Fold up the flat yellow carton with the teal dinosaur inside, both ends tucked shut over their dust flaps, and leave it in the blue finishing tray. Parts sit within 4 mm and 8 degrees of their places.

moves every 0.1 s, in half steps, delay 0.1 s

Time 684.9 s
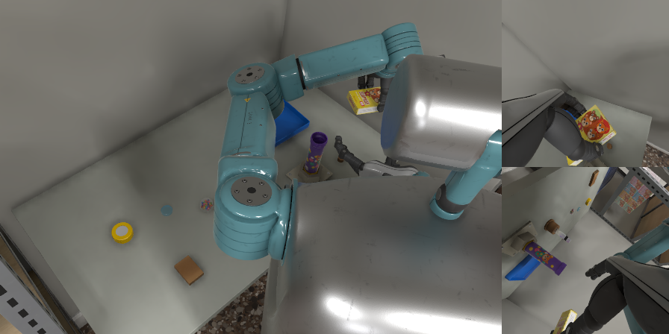C552 R575685410486508599401492487096t515485622i521605624m504609624e677678352 L584676439516598489522485404053t515487625i520419625m504418625e513647405

L480502514500496500500e482484503
L461504528502490502500e466480505
L441506542502484502500e460490502
L431508552502482502500e457500498
L423510556502480502500e456502496
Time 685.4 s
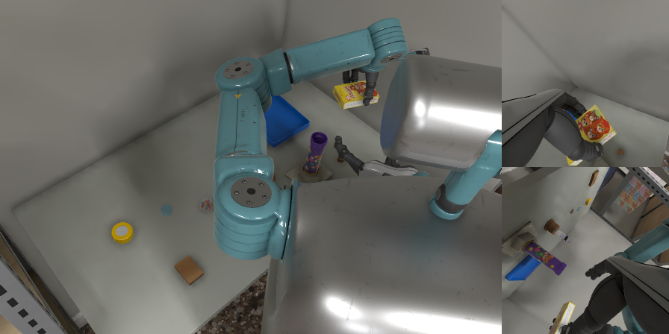C552 R575684410486508599401492487096t515485622i521605624m504609624e677679352 L574677446516598491530487406053t515487625i520419625m504418625e507644406

L423510556502480502500e458502496
L423510556502480502500e463500497
L423510556503480504500
L423508556503480504500
L425508555502480502500
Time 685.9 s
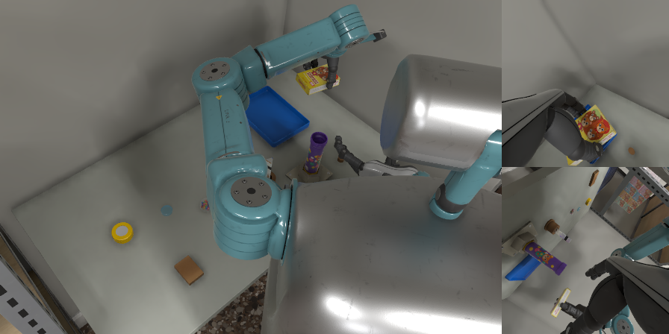C552 R575685410486508599401492487096t515485622i521605624m504609624e677679352 L553680461515599496548489413053t515487625i520419625m504418625e496644405

L425514555502482502500
L429524553503482504500
L438544547505484503500
L452566536504488501500
L470582522502492500500
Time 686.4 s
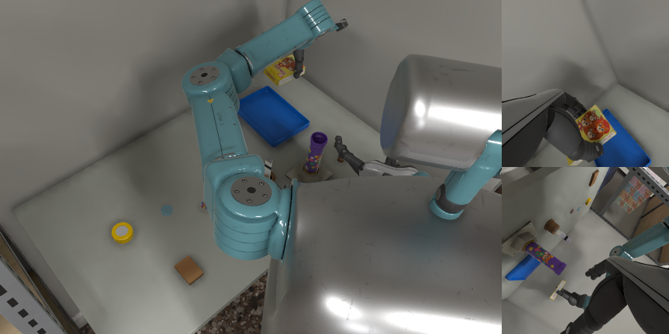C552 R575685410486508599401492487096t515485622i521605624m504609624e677679352 L535688475513599501561492421053t515487625i520419625m504418625e492646404

L485590509
L498594502
L500590500
L502576500
L500558500
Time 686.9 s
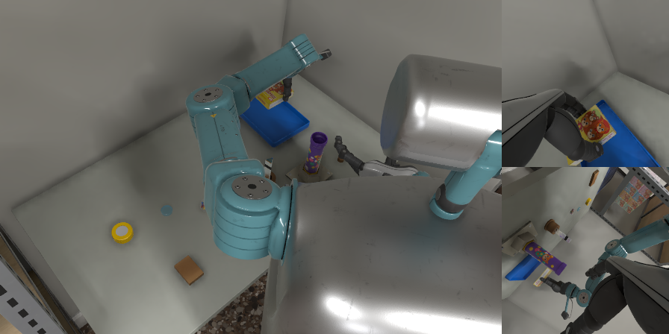C552 R575685410486508599401492487096t515485622i521605624m504609624e677679352 L532712477514599501563492423053t515487625i520419625m504418625e493657402

L500532500
hold
hold
hold
L498520500
L498540500
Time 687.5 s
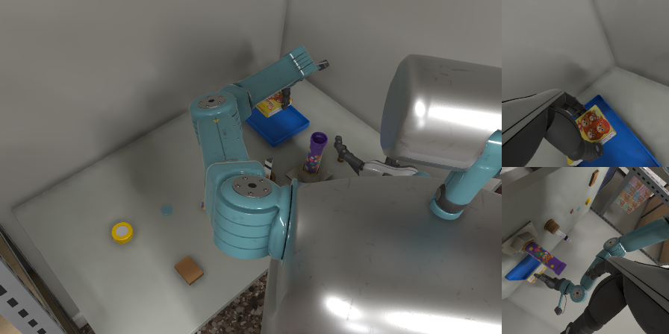C552 R575684410486508599401492487096t515485622i521606624m504609624e677679352 L532717477514599501563492423053t515487625i520419625m504418625e494661401

L498544500e512510498
L498532502
L498524500
L500522500
L500518500
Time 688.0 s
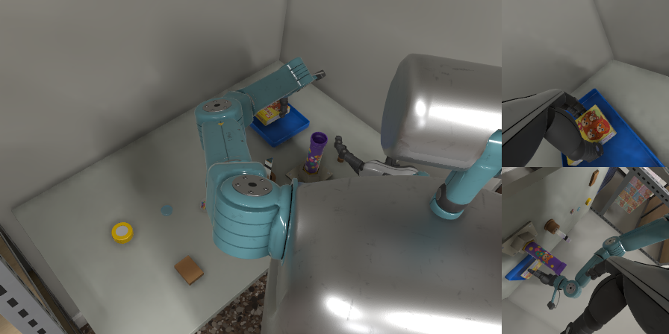C552 R575685410486508599401492487096t515485622i521606624m504609624e677678351 L532726477514599501563492423053t515487625i520419625m504418625e496664400

L500516500
hold
L500504500
hold
hold
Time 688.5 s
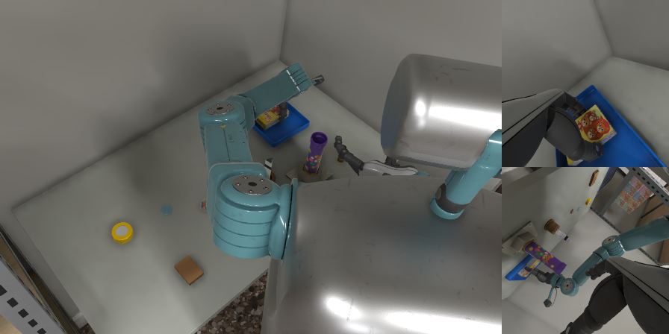C552 R575685410486508599401492487096t515485622i521606624m504609624e677678351 L532730477514599501563492423053t515487625i520419625m504418625e498665399

Lt500493500i500505500m500502500
Lt500498500i500502500m500501500
Lt500501500i500499500m500499500
Lt500501500i500499500m500499500
Lt500502500i500498500m500498500
Lt500502500i500497500m500497500
Lt500506500i500494500m500494500
Lt500506500m500494500
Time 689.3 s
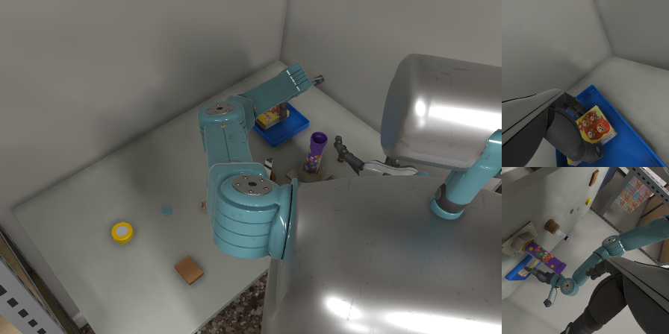C552 R575685410486508599401492487096t515485622i521606624m504609624e677678351 L532730477514599501563492423058t515490625i520417625m504416625e498665399

Lm500495500
Lm500496500
L500496500i501499500
L500478500
L498456500m500501500
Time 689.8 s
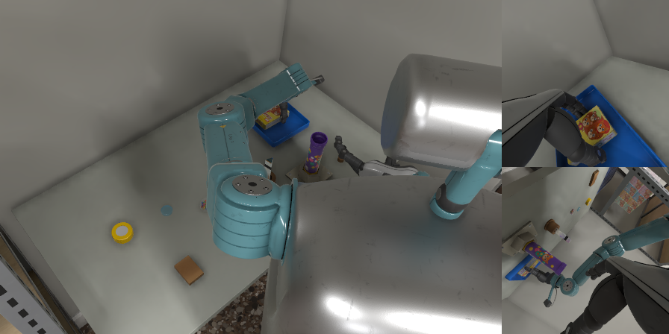C552 R575685410486508599401492487096t515485622i521607624m504609624e677678351 L532730477514599501563492423070t515495625i521411625m504409625e498665399

L491438496
L483426487
L469424478m500501500
L459428469e435468492
L457434466
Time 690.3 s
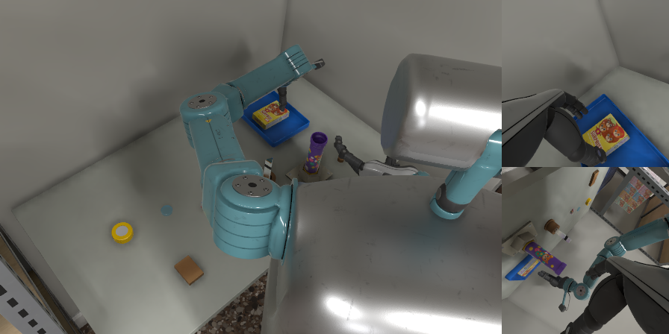C552 R575685410486508599401492487096t515485622i521607624m504609624e677678351 L528713475514599502563493423070t515496625i521411625m504410625e488660399

L457438468
L464448474
L474462481
L486478491
hold
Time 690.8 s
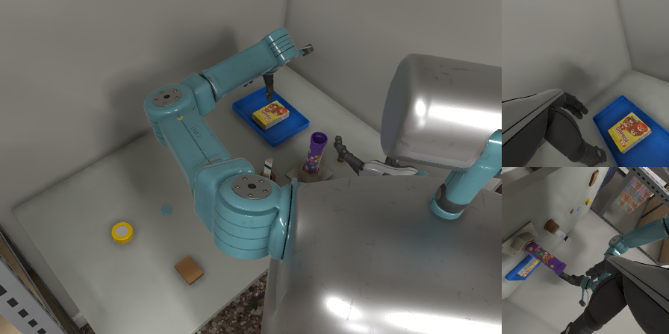C552 R575685410486508599401492487096t515485622i521607624m504609624e677678351 L518698467514599502563493423070t515496625i521411625m504411625e474653396

hold
hold
hold
hold
hold
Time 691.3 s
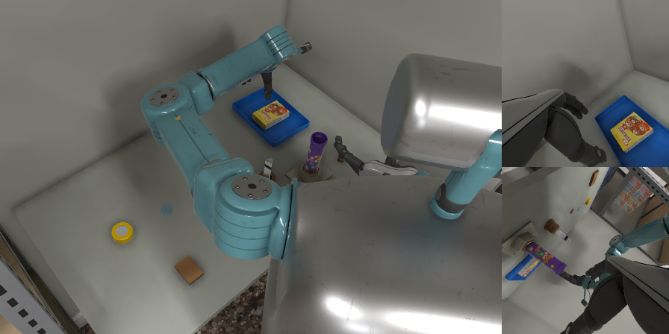C552 R575685410486508599401492487096t515485622i521607624m504609624e677678351 L517697467514599501563492423070t515496625i521411625m504411625e474653396

hold
hold
hold
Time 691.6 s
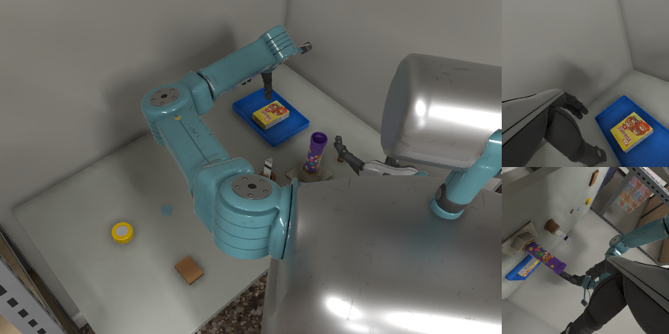C552 R575685410486508599401492487096t515485622i521607624m504609624e677678351 L517697467514599501563492423070t515496625i521411625m504411625e474653396

hold
hold
hold
hold
hold
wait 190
done
